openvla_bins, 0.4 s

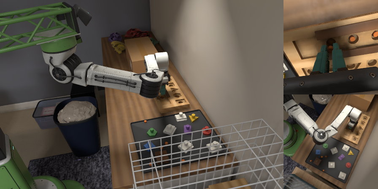R 130 -17 1383, 7 82 57, -18 -55 82, 13. Base. Camera 852, -7 -82 -57

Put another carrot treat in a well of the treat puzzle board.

129 139 137 128 128 128 29 128 128 128
